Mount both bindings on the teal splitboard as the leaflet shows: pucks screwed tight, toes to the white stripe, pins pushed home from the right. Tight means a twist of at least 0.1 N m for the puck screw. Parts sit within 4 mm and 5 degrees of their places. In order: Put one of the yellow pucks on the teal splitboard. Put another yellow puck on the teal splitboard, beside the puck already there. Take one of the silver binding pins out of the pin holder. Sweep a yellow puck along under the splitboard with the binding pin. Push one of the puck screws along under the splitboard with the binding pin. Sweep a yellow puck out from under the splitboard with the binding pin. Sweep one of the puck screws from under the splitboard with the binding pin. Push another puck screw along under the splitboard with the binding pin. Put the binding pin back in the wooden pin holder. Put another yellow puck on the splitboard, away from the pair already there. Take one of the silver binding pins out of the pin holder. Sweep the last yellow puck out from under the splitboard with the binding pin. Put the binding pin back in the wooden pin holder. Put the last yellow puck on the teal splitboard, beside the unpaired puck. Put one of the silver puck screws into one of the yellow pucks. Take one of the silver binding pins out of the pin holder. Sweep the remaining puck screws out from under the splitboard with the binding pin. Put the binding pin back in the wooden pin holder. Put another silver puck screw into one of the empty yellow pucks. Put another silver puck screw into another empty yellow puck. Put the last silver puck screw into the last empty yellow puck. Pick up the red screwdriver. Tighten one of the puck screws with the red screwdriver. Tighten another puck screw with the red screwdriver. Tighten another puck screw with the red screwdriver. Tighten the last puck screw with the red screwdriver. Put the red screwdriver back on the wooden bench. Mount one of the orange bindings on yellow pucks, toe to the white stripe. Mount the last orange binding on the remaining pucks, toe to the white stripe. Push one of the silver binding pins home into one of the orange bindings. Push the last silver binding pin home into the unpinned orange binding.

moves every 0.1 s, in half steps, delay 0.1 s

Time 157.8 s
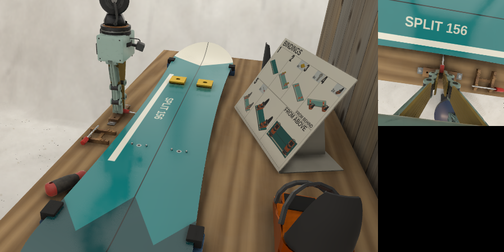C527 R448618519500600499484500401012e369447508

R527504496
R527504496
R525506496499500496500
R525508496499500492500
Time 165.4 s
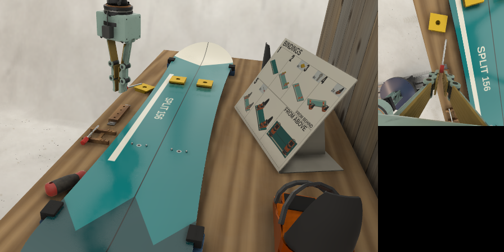C527 R445607536500600499586500448012e362442516

hold
R509500507510516487500
R516498513518534474500
R520496515521542465500
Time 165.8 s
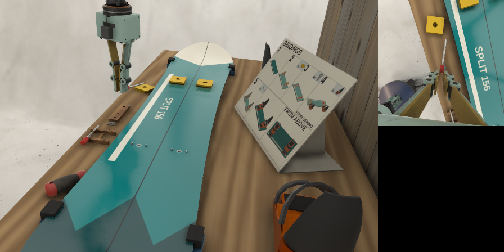C527 R447607537505600503581498441012e361441516

R521496519522542461500
R525496520519534456500
R527496520513522453500
R529496522509512453500
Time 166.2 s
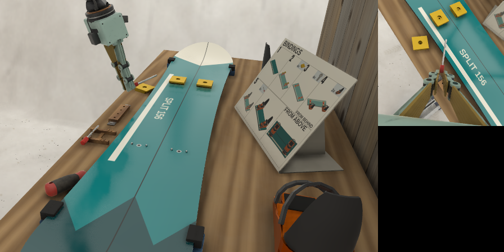C527 R452606541535593511560487421012e353435514

R527496522505508454500
R527496522509516455500
R527496520517530456500
R529496522523538457500
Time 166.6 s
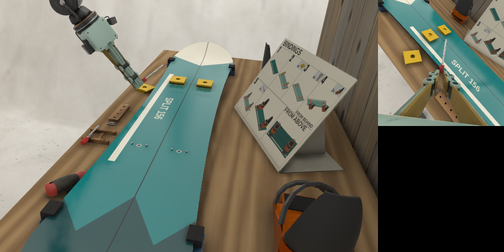C527 R458606545564576511545475414012e353435519

R527496520523540457500
R527498520521536455500
R527496520519534450500
R527498520518530448500
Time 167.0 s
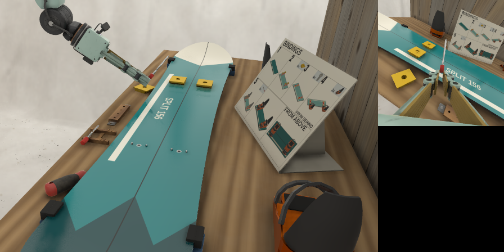C527 R464605550585553503514482403012e360445532

R525496520514528447500
R523496520512524447500
R521498519510522445500
R518498517510518449500
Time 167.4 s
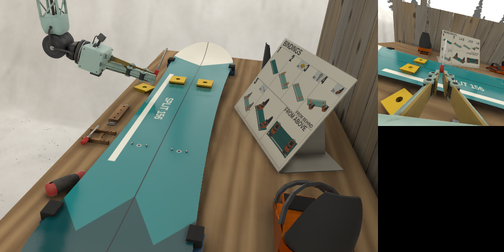C527 R469604553597522490491493401012e372465552

R510502512506512462500
R503500505504506476500
hold
R500500502
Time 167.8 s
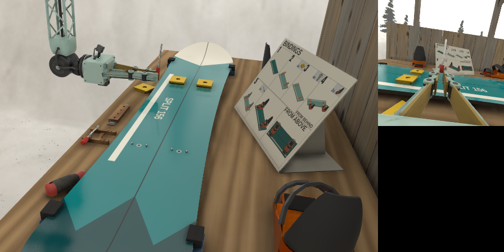C527 R472604555599501483483500401012e380484564

hold
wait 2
R497500477
R493500450
R489500426
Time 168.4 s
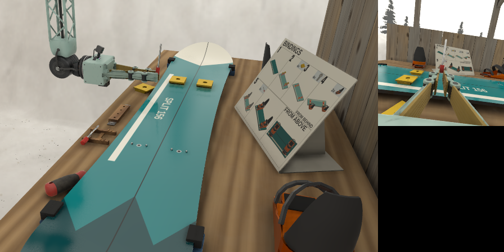C527 R471604554599500483483500401012e381485564

R485500409
R485498399
R485498397
R485500399
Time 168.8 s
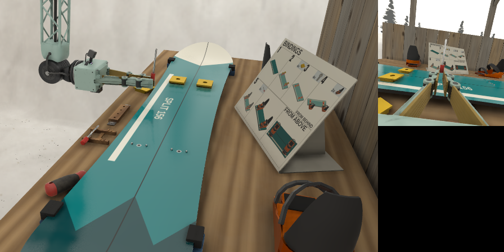C527 R468604536599501484484500401012e388484551

R484500405
R487500421
R490500442
R495502465
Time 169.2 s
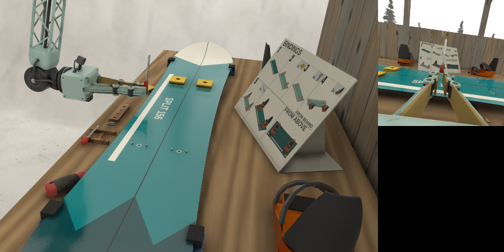C527 R465603516599501484484500401012e394485534

R498502484
R499500494
hold
R500500500
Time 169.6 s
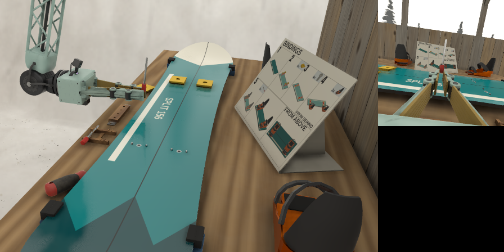C527 R464603511599500484484500401012e396486529

hold
hold
hold
R500472500
R500446502
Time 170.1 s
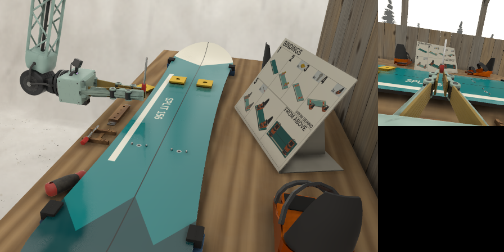C527 R464602511599500483483500401012e395485529

R494444513508498511500
R490462527517494523500
R482480538524490532500
R479500549528486541500
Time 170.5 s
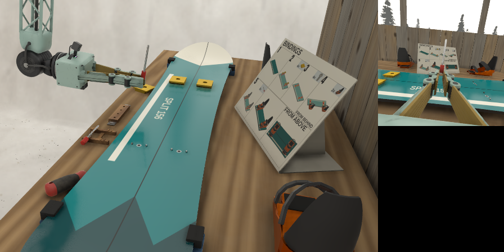C527 R463593515599510486485506401012e386470528

R475514557529486547500
R475518561527486550500
R473516561525486550500
R471516560523486552500
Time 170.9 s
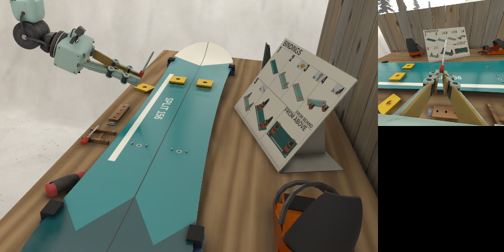C527 R458596527592539498489522403012e367448524

R473516561519486551500
R473516559513486550500
R473516559509486550500
R475514559505486549500
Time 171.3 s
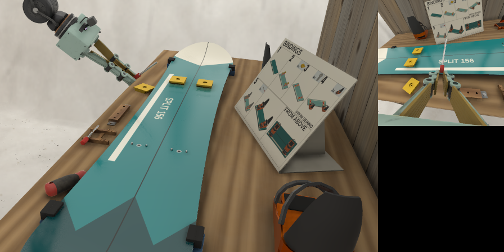C527 R452600540574567510487529405012e351434519

R475514559501488547500
R475514559497488546500
R475516557493490546500
R475518559487490547500
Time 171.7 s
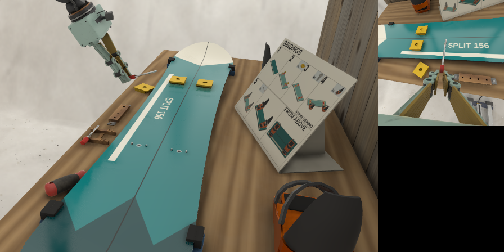C527 R446603552546587515486523404012e345430519

R473516571483488546500
R477520559479490543500
R481534548483492536500
R484550538486494526500
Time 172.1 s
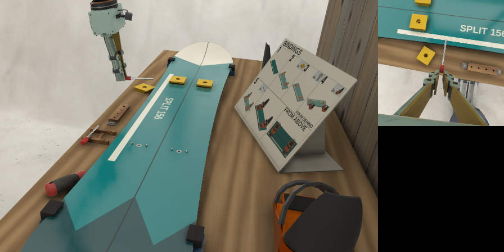C527 R441607564515599504487506401012e351437528

R493560519494496513500
R497558508499498504500
R500540500
R500522500
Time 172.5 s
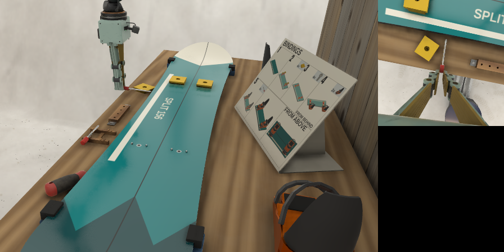C527 R439619568506600499489499401012e361447536

hold
R501502506
R504500527500502500500
R507500548
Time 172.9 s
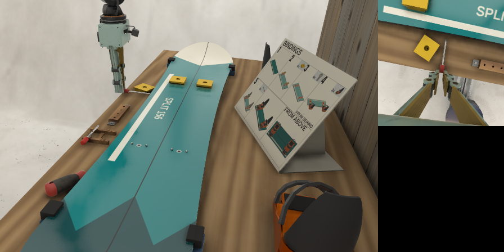C527 R439620569506600499489500401012e362448537

R508500556498504500500
R508500556500504500500
R508502558
R508500556502502498500
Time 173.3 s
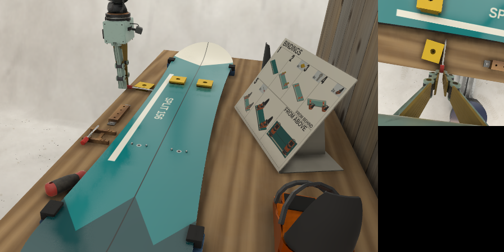C527 R441620580506600498486499401012e362451544

R508500556
R508500554502502498500
R506502555502502500500
R507500550
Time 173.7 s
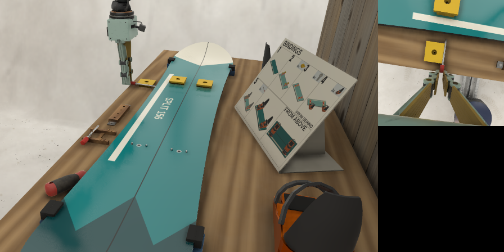C527 R443620592506600498485499401012e363455550

R503500521
R499496496
R498486490
R492474497
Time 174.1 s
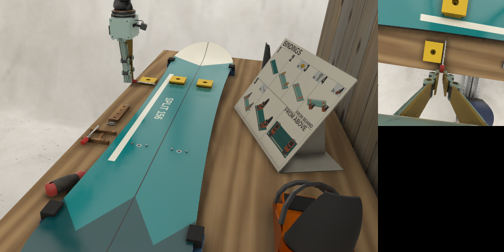C527 R443620596506600499485500401012e363456553

R475460504
R456452508
R440454511
R438464511
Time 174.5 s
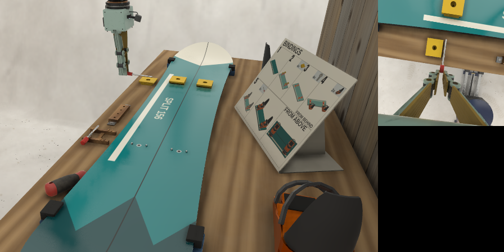C527 R435610597507600499485500401012e354447551

R459482506
hold
R502502500
hold
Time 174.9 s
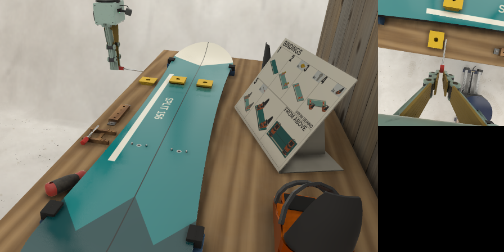C527 R429608598507600499485500401012e350444551

hold
R501500496500504500500
R513500478500520500500
R528500458502536500500
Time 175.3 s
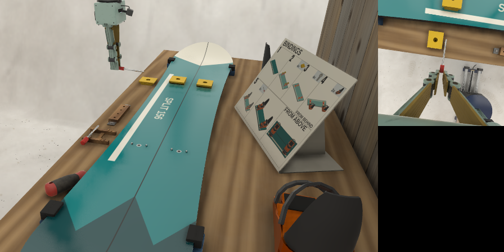C527 R430608597506600498482499402012e351445551

R541500441504550501500
R548498432504558503500
R551498429502560502500
R551500429500560500500
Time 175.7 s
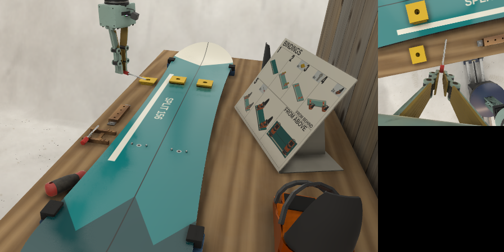C527 R439607584504600499446501416012e356446544

R549500428500562500500
R549500428500562500500
R549500428500560500500
R549500428500560500500
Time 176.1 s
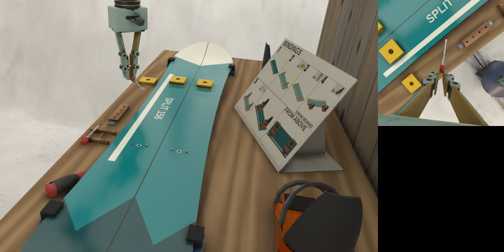C527 R449608569502600499414501448012e363448536

R551498429500562500500
R549502430500560500500
R539520443500548500500
R528538460500534498500
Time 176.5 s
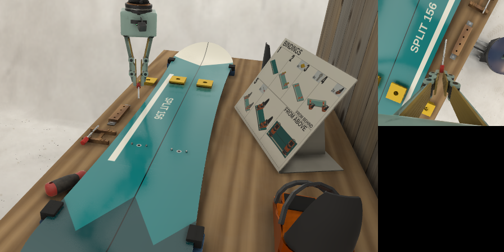C527 R460608554500600500400500491012e369451527

R515552480498518498500
R503552494
R500538502
R500520502
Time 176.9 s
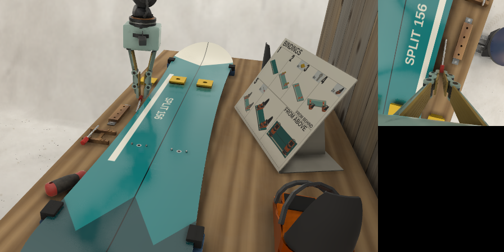C527 R463618550500600500400500502012e376457525

hold
hold
R500500500
hold
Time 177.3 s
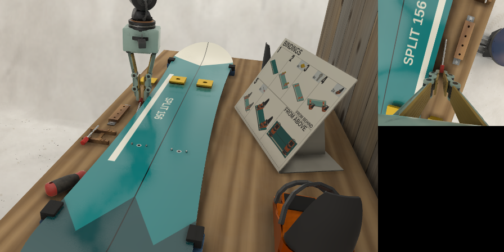C527 R463620550500600500400500502012e376458526

hold
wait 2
R506504499498496500500
R512506498494490499500
R511504496496482499500
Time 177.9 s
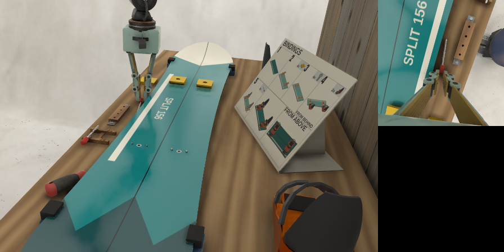C527 R463620550500600499400500501012e377458526

R507500495502474500500
R505496491506470501500
R504494488506470501500
R502494484502470500500
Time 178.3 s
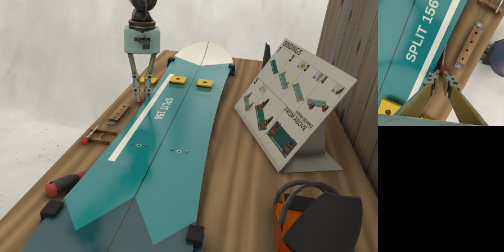C527 R463620549500600500401500483012e377458525

R501498482498470500500
R499500482496468499500
R495502479496466499500
R493500477500464500500
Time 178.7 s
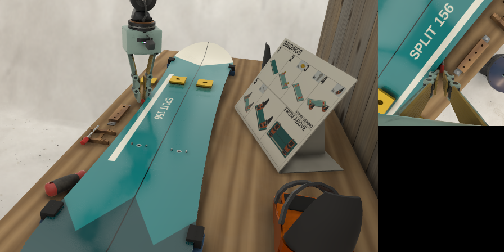C527 R463619546501600500408501461012e376457523

R494500475500464500500
R492500473500462500500
R492502471498460502500
R493500467498460502500
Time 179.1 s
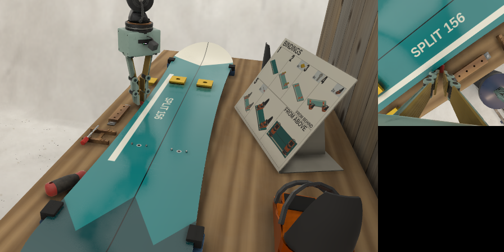C527 R461620541501600500422501438012e376456520

R493498465498460500500
R492498460500460500500
R490498460500460500500
R492500458498460502500
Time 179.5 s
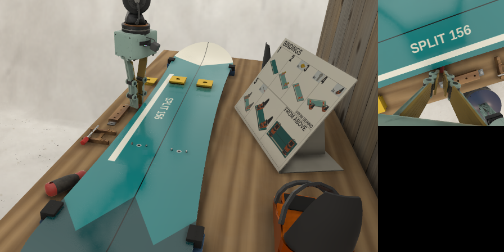C527 R460619533501600500444500417012e375454516

R494502459498460502500
R496506457496458497500
R498508459497462493500
R508504471499474496500
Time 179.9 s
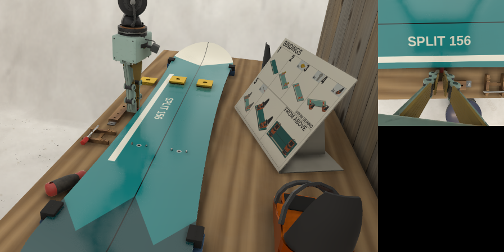C527 R458620524501600500472500404012e375452511

R518500487498488502500
R519500507
R511502522
R504502529
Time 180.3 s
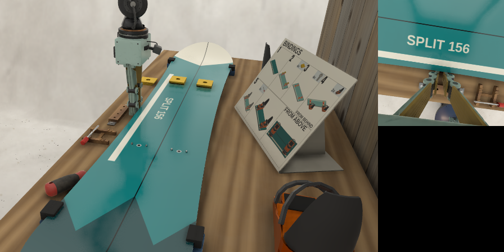C527 R461620521501600499484500401012e376454509

R506500531
R506498531502500498500
R506500529
R504500529
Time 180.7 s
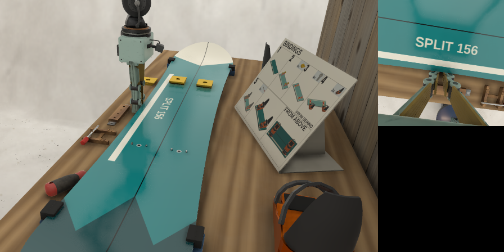C527 R462621527502600498484499401012e376455513

R504500527502498500500
R500500512502486500500
R496500497502474500500
R496500499502476498500
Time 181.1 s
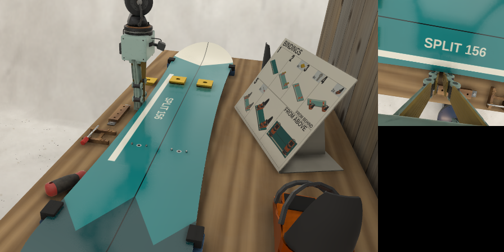C527 R463621532502600499488499401012e377456516

R499498508500484498500
R500500514498488500500
R500500512498486502500
R500500512500486502500
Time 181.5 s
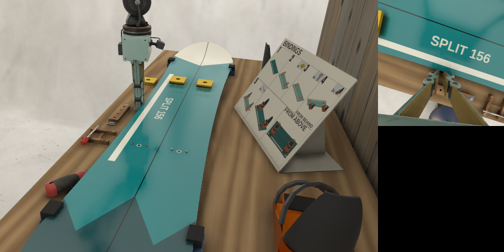C527 R462621533503600500502500400012e376455516

R501500510502486500500
R501500510502486498500
R499500508500486498500
R499500506500490500500
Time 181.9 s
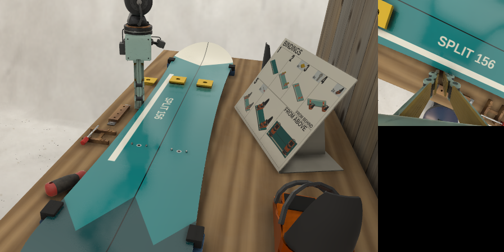C527 R462621536502600500513500401012e376455517

R500500502
hold
hold
R501500504500494500500
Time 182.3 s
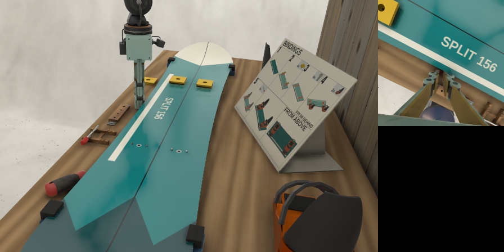C527 R462621536502600500518500402012e376456517

R501498508500488500500
R500498512498486502500
R500496512500488502500
R503498519500492502500
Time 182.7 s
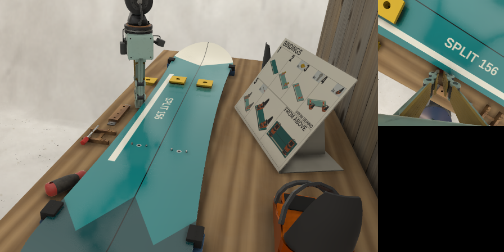C527 R462620538502600500524500403012e376456518

R504500525
R504502529
R504500525500496500500
R502496514500488502500
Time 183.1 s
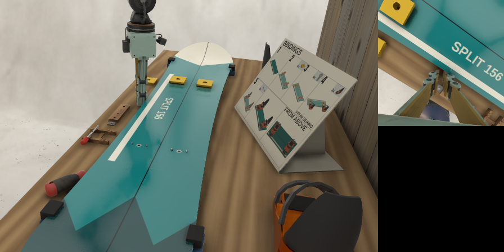C527 R463620543501600500528500404012e377457521

R499496504499480504500
R499498496500474502500
R499500496500474500500
R499500496500474500500
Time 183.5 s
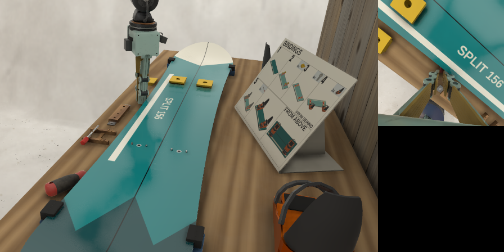C527 R463620544499600499540500408012e377458522

R499498496500476502500
R499498496500476502500
R499500496500478500500
R501500496498478500500
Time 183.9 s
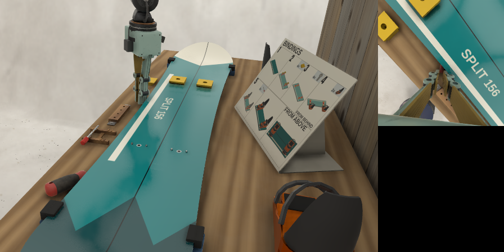C527 R463619543498600499556501417012e378458522

R501500496498480500500
R500500500500482500500
R501500504500486500500
R501500504500486502500
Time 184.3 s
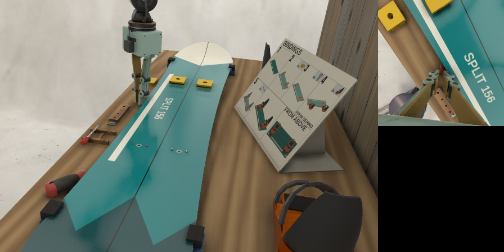C527 R463619543499600499568500427012e377457522

R502500502498484502500
R502498502500484500500
R503500505500486500500
R504500503500486500500
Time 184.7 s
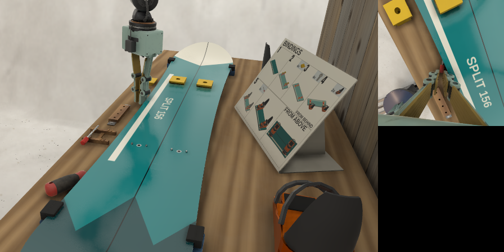C527 R462619543498600498576500435012e377458522

R504500503500486500500
R504500503500486500500
R505500507500488498500
R502500514500492498500
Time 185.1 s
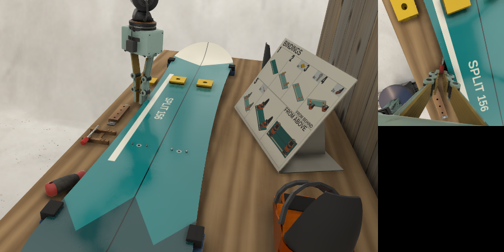C527 R462619544498600498582500443012e377458523

R497500522500496500500
R487500522
R479500517498500502500
R476496515498500502500
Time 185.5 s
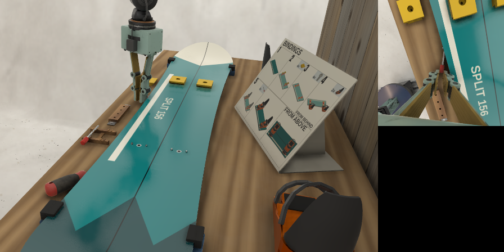C527 R461619547499600498584500445012e376458525

R478492513495500505500
R479490507493500507500
R481494505493500505500
R482502512500500500500
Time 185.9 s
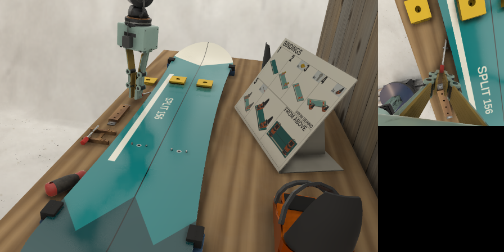C527 R456618550496600494584500446012e374456528

R485506518505500497500
R495502505502500498500
R505492493497500504500
R508480489
